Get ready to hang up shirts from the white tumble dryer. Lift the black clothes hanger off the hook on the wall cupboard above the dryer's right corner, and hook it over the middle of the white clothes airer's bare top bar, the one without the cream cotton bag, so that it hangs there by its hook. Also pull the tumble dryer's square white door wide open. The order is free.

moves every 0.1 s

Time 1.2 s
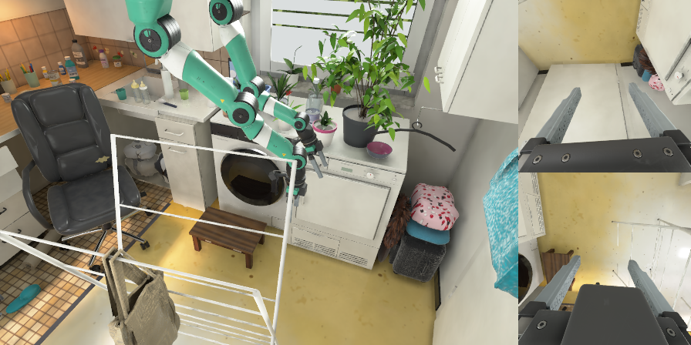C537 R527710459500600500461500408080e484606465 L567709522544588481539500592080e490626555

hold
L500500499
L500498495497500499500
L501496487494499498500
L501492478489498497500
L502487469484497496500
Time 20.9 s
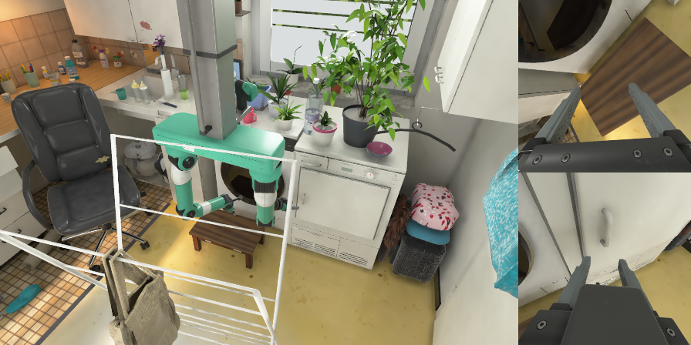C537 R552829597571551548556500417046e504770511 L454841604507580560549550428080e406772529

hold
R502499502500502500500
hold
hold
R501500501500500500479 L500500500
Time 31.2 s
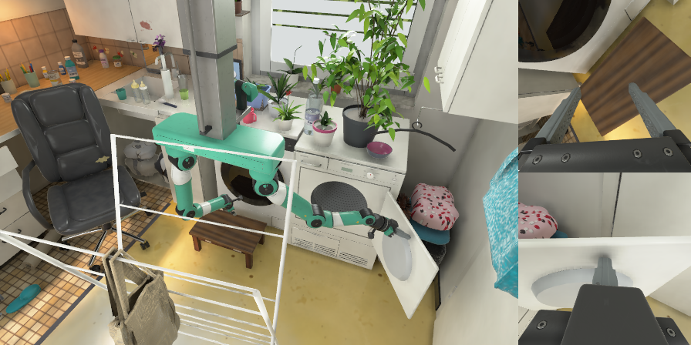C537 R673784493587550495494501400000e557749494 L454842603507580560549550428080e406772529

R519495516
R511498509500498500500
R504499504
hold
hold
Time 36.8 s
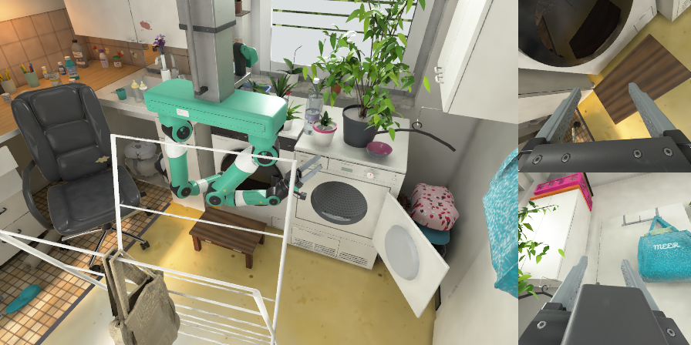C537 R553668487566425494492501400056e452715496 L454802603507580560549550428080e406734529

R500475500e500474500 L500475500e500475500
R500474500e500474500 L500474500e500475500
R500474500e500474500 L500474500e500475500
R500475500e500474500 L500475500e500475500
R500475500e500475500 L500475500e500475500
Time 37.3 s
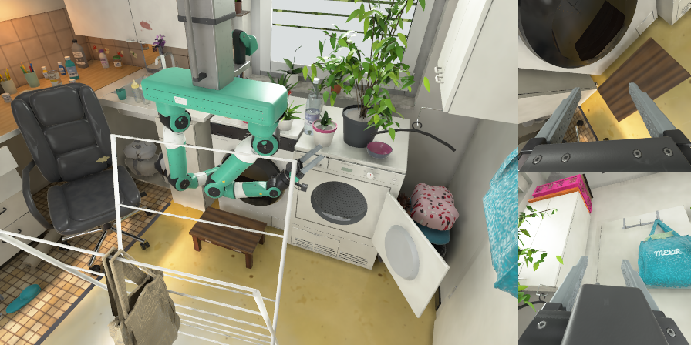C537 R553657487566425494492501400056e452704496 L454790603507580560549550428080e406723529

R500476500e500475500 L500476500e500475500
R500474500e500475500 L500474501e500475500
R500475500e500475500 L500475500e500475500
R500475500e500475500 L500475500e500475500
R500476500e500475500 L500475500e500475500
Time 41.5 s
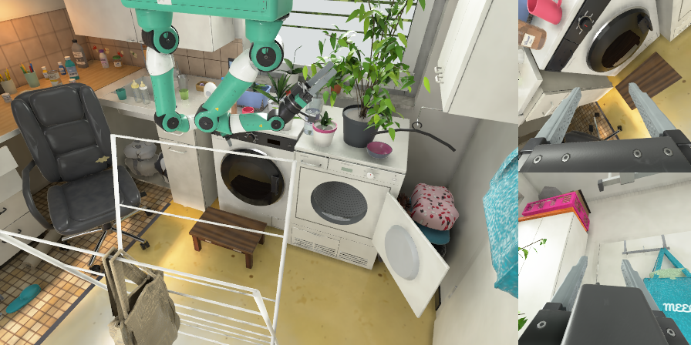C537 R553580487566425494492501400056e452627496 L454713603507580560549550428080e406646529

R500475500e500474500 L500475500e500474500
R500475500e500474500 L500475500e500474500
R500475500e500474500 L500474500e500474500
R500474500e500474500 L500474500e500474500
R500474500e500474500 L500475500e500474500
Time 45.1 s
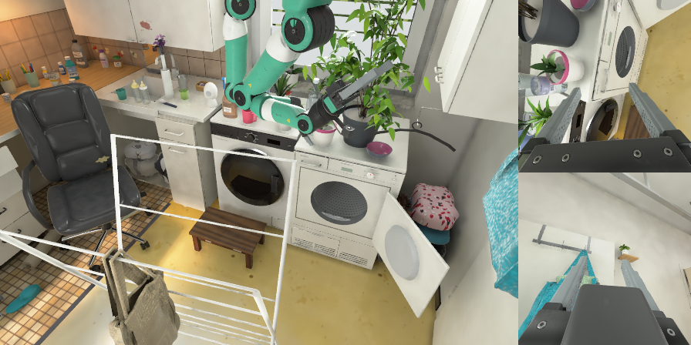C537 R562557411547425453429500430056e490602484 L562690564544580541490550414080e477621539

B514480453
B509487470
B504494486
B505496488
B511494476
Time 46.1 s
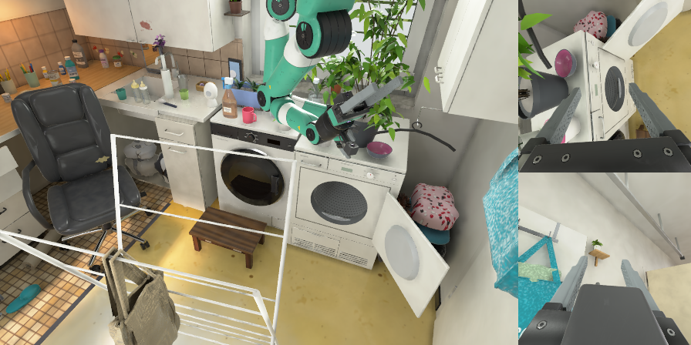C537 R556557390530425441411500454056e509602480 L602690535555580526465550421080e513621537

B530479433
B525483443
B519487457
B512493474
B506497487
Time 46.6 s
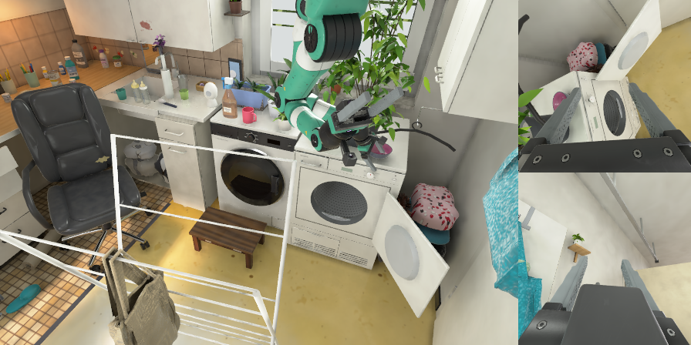C537 R551556379519425436404500471056e521602476 L622690514558580515451550428080e535621531

B507499487
B514498473
B524496456
B532495441
B537493431
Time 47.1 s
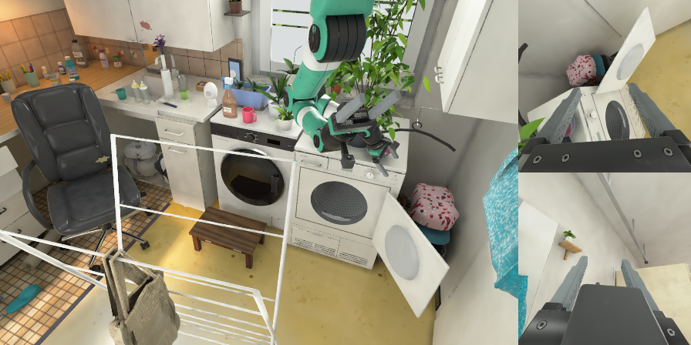C537 R548557376512425434402500482056e529602476 L634690502560580509443550434080e550621529

B539492426
R499499499500501500500 B539492427
B536493432
R499500500 B531495442
B524496455
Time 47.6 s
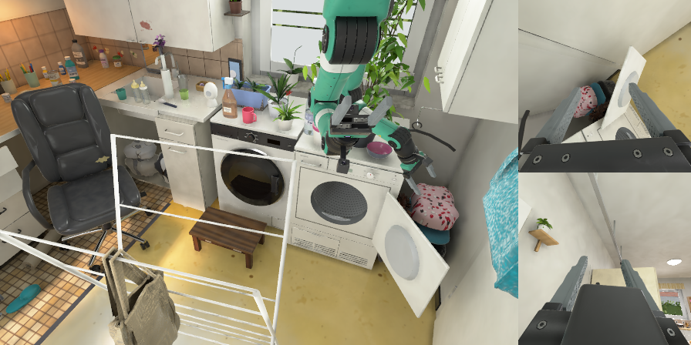C537 R541556371495425434400500507056e547602473 L655690473560580494429550450080e580621519

B515497471
B506499487
hold
hold
hold
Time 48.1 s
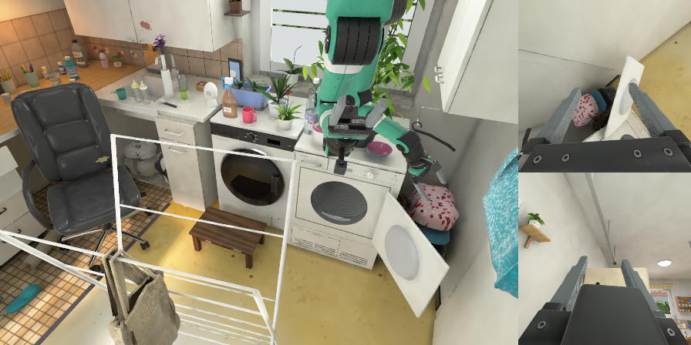C537 R539557371492425434401500512056e550602472 L658690466560580491427550454080e586621516

hold
L506499514504495500497
L512498529509489499491
L517494547515482499500
L519490557519477498495
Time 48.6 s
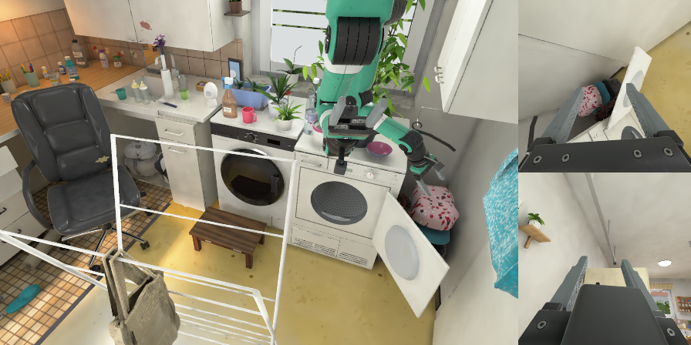C537 R539557371492425434401500512056e550602472 L662689474560580504432554451071e587621515

L517484563520473497500
L514480564520472496495
L508475563520472496500
L503471561519471496494
L498467558519471495500
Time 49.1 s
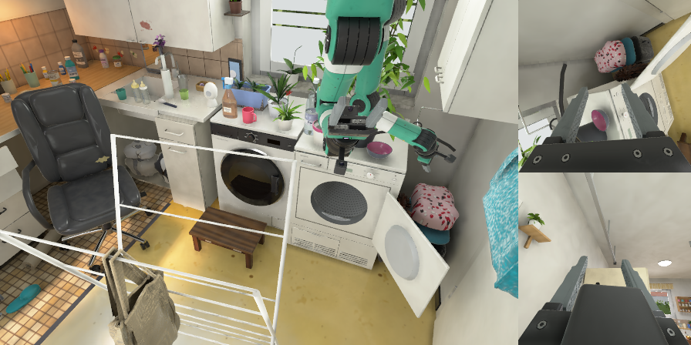C537 R539557371492425434401500512056e550602472 L667680501553569549456572446055e592621509

L493465555519471494495
L489462551519471494500
L485462545517471493500
L485466536515475494500
L487473526512481495500
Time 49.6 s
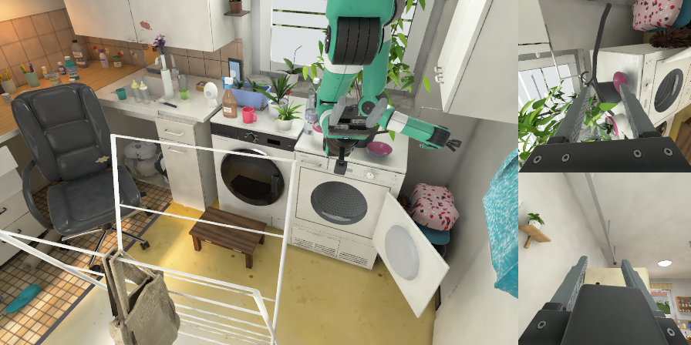C537 R539557371492425434401500512056e550602472 L663665523529548582485588454050e598620505

L492484515507489497500
L496492506503495499497
L498498501501498500497
hold
L500500500
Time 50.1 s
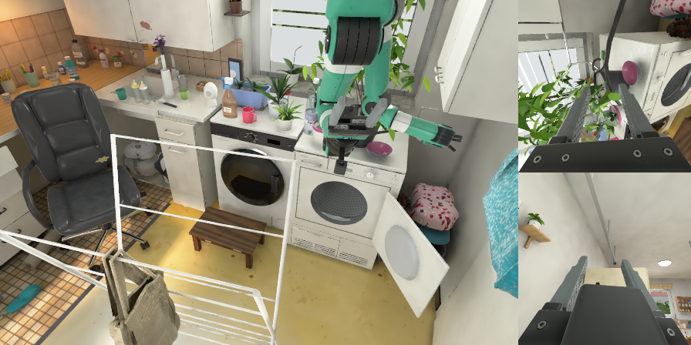C537 R539557371492425434401500512056e550602472 L661661527522542588492591458047e600620504

hold
hold
L501507510500496500492
L501514520500493500484
L502521533500490500500
L502524540500490500500
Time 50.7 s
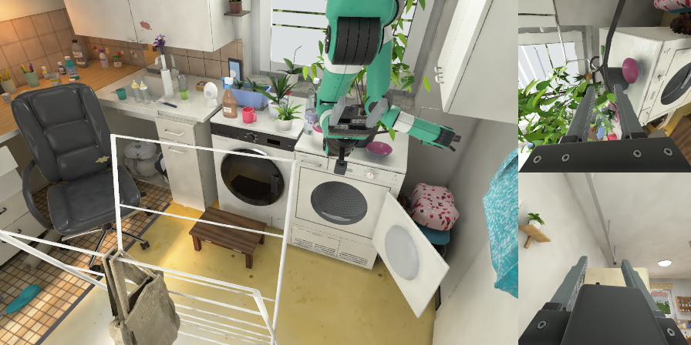C537 R539557370492425434401500512056e550602472 L661665533516542589495591458031e602620504

L503525545500493500500
L504524546
L503521543
L503519539
L503516533
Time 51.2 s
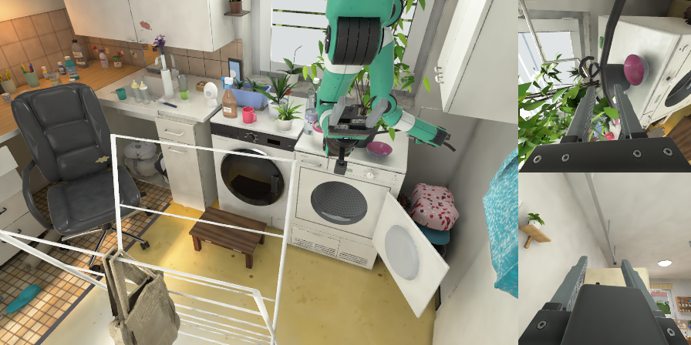C537 R539557370492425434401500512056e550602472 L663675552509542590497591458031e607619507

L503513527
L503510520
L502507515
hold
hold
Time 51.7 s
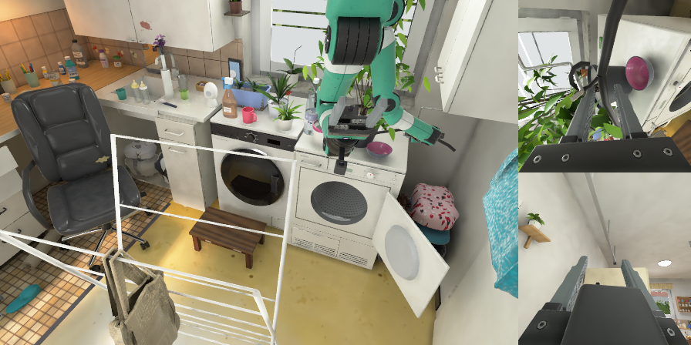C537 R539557371492425434401500512056e550602472 L664679561510542590497591458031e609619509

hold
L500500500500500500469
hold
hold
hold
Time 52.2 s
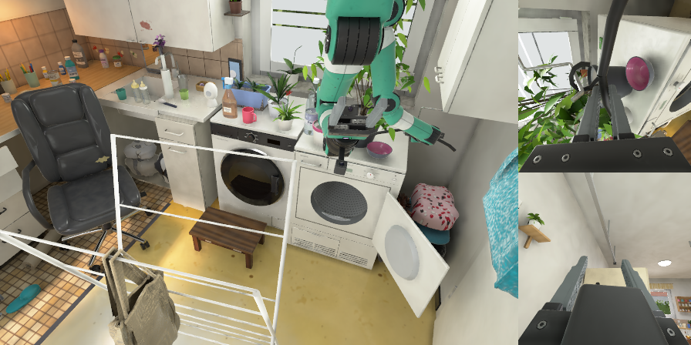C537 R539557371491425434401500512056e550602472 L664679561510542590498591458013e609619509

hold
hold
L501498499499500497500
L502495497497499493500
L503492493495499489500
L502492488494500487500
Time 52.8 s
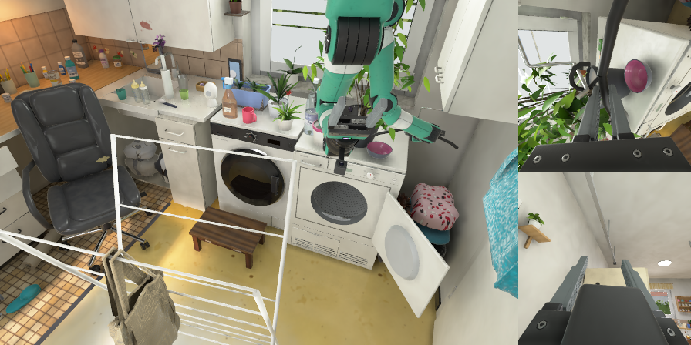C537 R539557371491425434401500512056e550602472 L665678560512544589504589455012e606619509

L498495482495500488500
L494499476497500490500
L493502470498501493500
L493504465498504495500
L494505459498508497500
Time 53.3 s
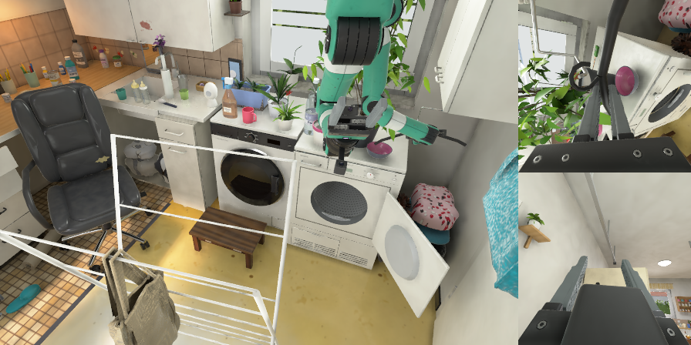C537 R539557371491426434401500512056e550602472 L663677549521547586516585450012e598621508

L493505453499511499500
L494501448501514501500
L493496445503517503500
L493491444504518504500
L491488443505519505500
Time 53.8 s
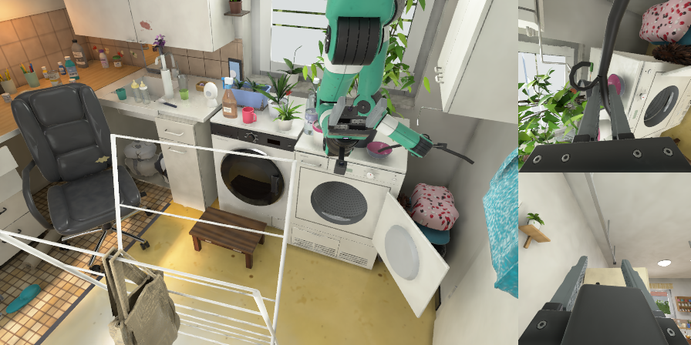C537 R539557371491426434401500512056e550602472 L659677526538546580503586449012e593621508

L491485443505519505500
L491484443506520506500
L491484444506520506500
L491484443506520505500
L491485443506520505500
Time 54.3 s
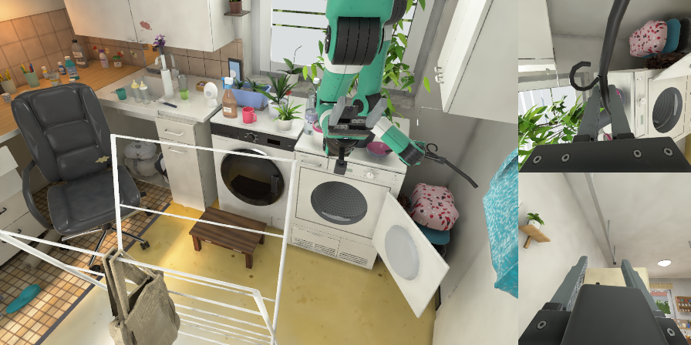C537 R539557371491426434401500512056e550602472 L655670501558543569482590459012e593621506

L491485443506519505500
L493487451505516505500
L494490463504512504500
L497494479502507502500
hold
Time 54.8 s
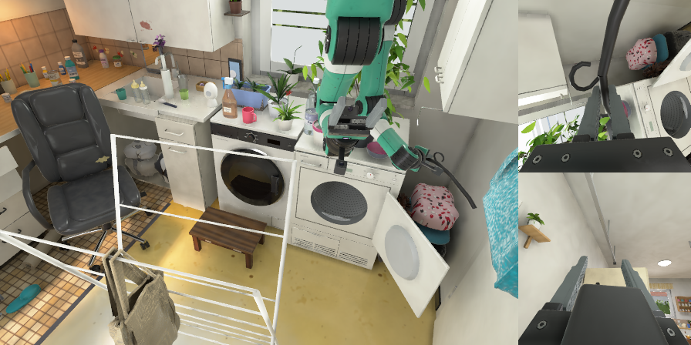C537 R539557371491426434401500512056e550602472 L651665482570542558469591471012e593620500

L500499497500501500500
hold
hold
B498500500
B494498498
B488496496
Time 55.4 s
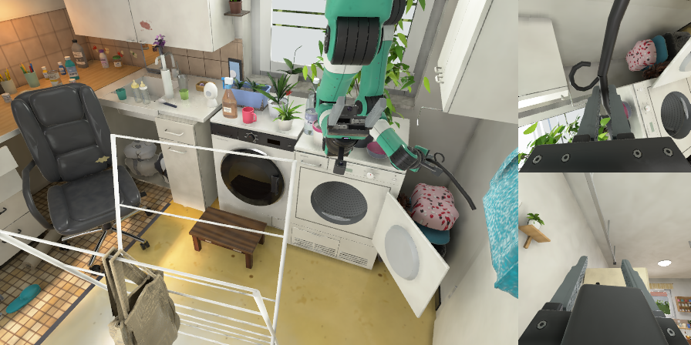C537 R538557371491426434401500512056e549602472 L651664481570542557469591471012e592620500

B481495493
B474493490
B468491488
B462489486
B456488484
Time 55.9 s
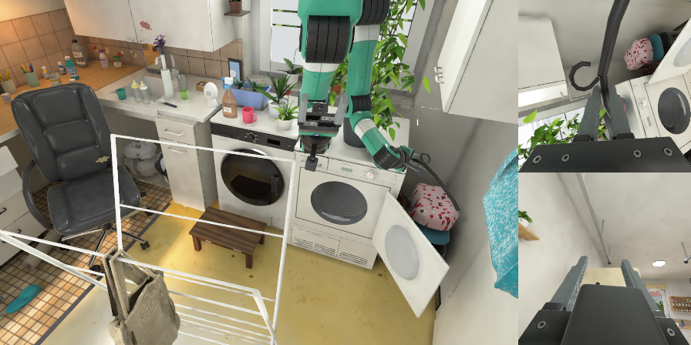C537 R521557375489425434401500516056e536602475 L637664481572542555468591472012e580620502

B450487482
B445486480
B441485479
B437483477
B434482476
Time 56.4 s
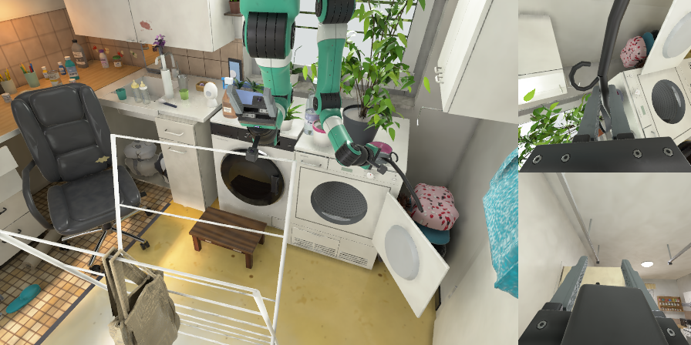C537 R486557385484425435403500523056e508602484 L610664483576542549466591475012e554620507

B431482474
B428482474
L500500501 B426481473
B424480473
B424480472
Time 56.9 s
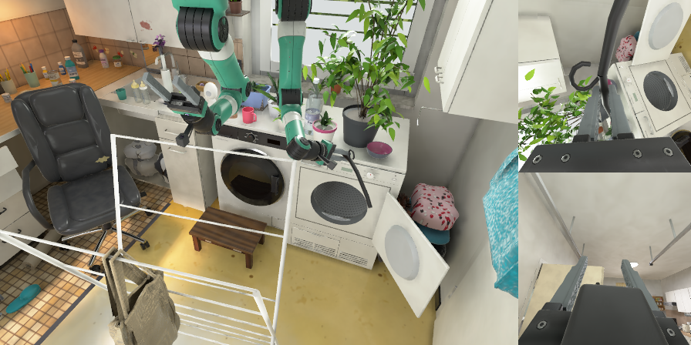C537 R442557402479425437405500532056e473602499 L574664488580542542464591478012e521620518

B424481472
B425481472
B426481473
B428481474
B431482475
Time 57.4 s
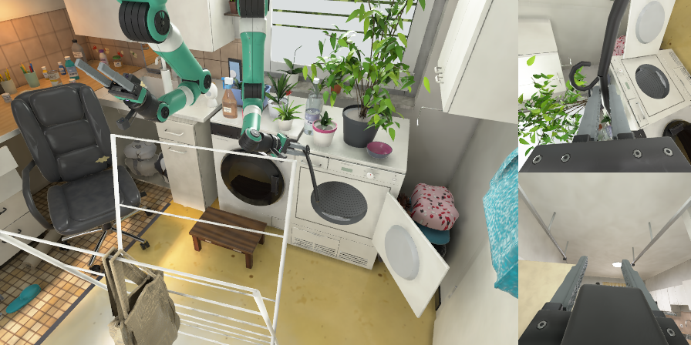C537 R399557423473425439409500541056e439602517 L538664496584542534462591482012e488620531

B434483476
B437483477
B441484479
B446485480
B451487482
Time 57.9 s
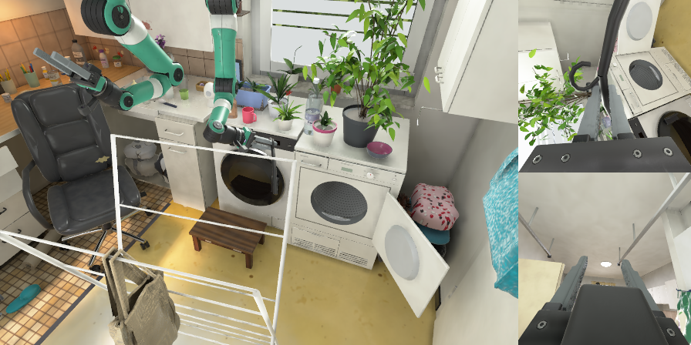C537 R364557444468425442412500548056e412602534 L509664506586542527460591485012e462620545

B456489484
B462490486
B468491488
B475493491
B481495493
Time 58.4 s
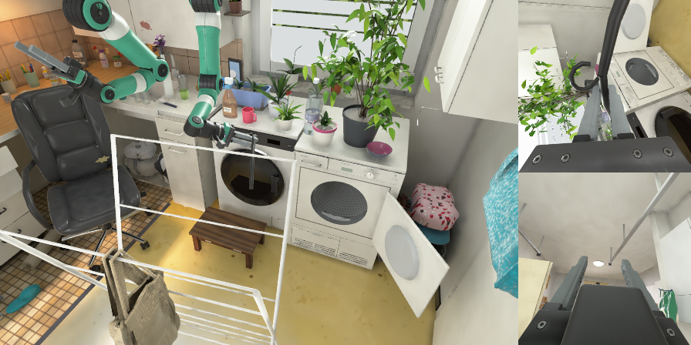C537 R345557458465425443415500552056e397602546 L492664513588542523460591487012e447620554

B488497496
B494498498
hold
hold
hold
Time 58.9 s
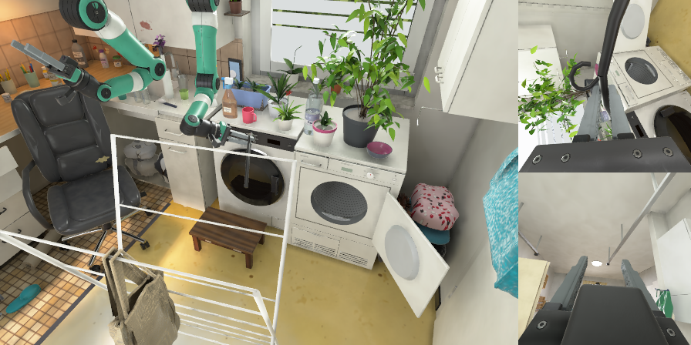C537 R342557461465425443415500553056e394602548 L490664514588542522460591487012e445620555

hold
L498492496500504501500
L496484492500509502500
L494474487499515504500
L492468484499518505500
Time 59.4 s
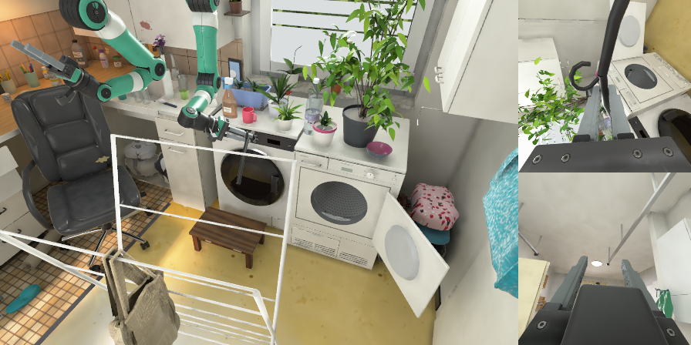C537 R341557461465425444415500553056e394602548 L488658511588546511455589492012e445621559

L491464483499520505500
L490463482499521505500
L489463479499521504500
L486464475499521504500
L480469465499517504500
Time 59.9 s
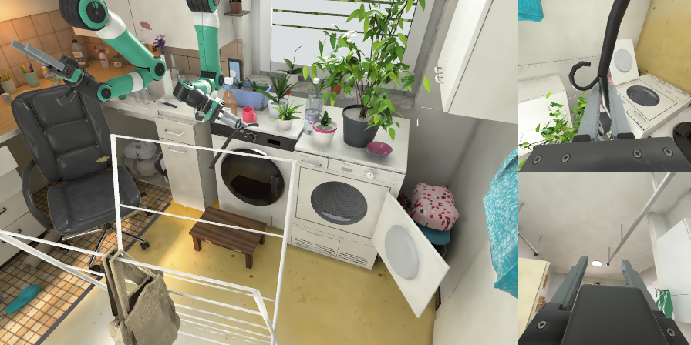C537 R341557461465425444415500553056e394602548 L483642502583553483447585506012e447621568

L474477456499513503500
L469487449500508502500
L468494448
L470498451
L472499454
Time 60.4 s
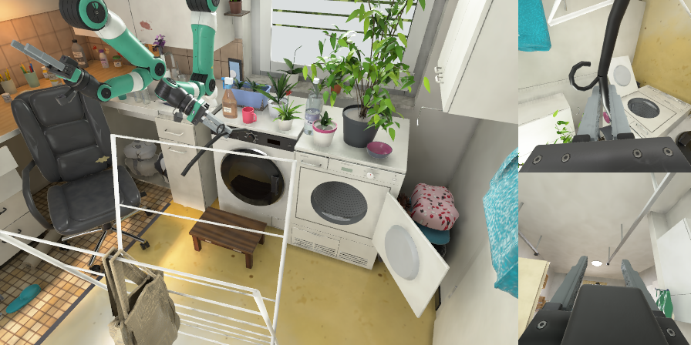C537 R341557461464426443415500553056e394602548 L470637480580554476447584511012e441619551

L475499459
L478498463
L483498471
L487498479
L493499488
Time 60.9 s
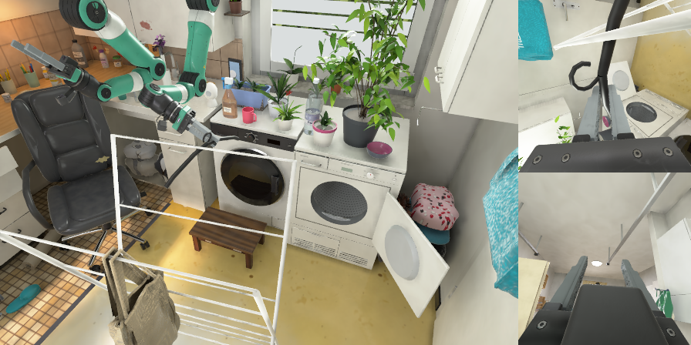C537 R341557461465426443415500553056e394602548 L461637467580555476446584511012e434614536

hold
hold
hold
L499499498501499502500
L497499496502498503500
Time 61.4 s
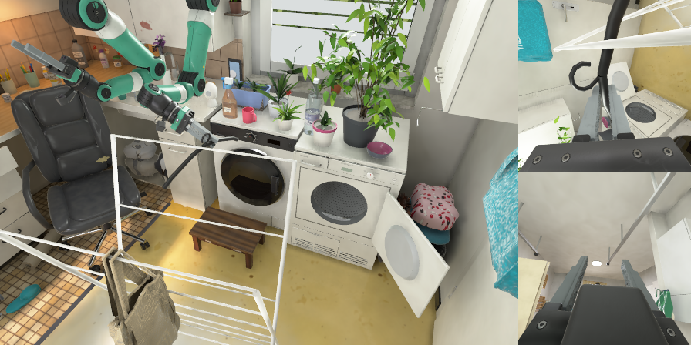C537 R341557461465426443415500553056e394602548 L461637465579556476445583512012e433613535

L495499493503498504500
L494499492504498504500
L494500491
L494501491
L493502491
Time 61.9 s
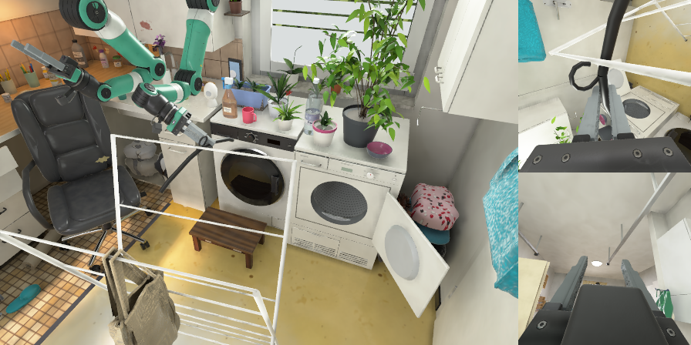C537 R341557461465426443415500553056e394602548 L458637462578560481442580514012e431609529

L493503490
L493505491
L495508494
L495510497
L496511498
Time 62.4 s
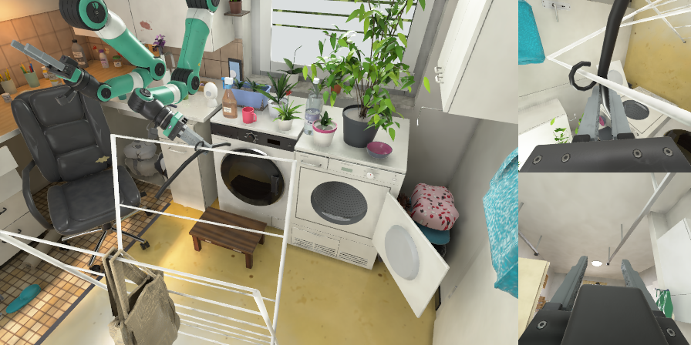C537 R341557461465426443415500553056e394602548 L456640459578560480442580513012e430607526

L497509499
L499506500
L500504500
L500502500
hold
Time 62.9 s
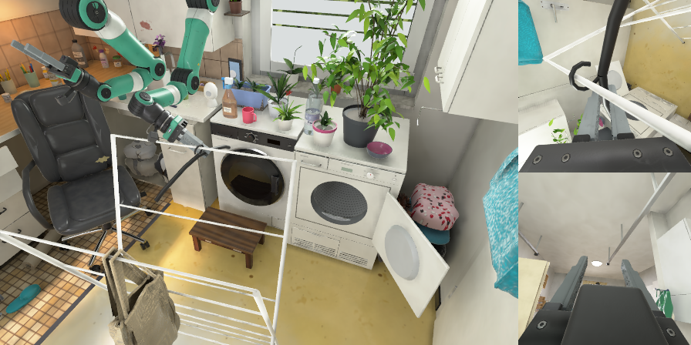C537 R341557461465425443415500553056e394602548 L455642459578560480442580514012e429607526

hold
L500500500500500500523
hold
hold
hold
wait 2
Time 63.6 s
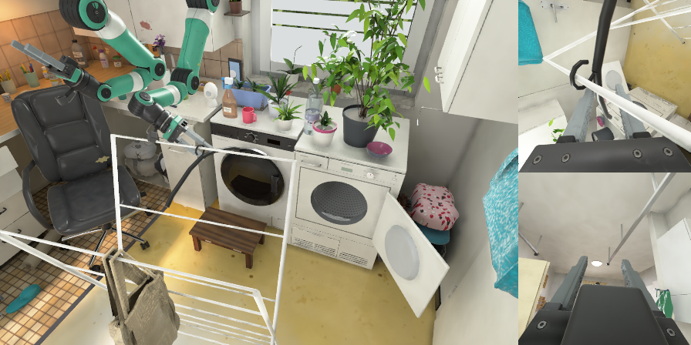C537 R341557461465425443415500553056e394602548 L455642459578560480442580514035e429607526

L499499501
L495496502
L490492504
L484487506
L481484511500502500511
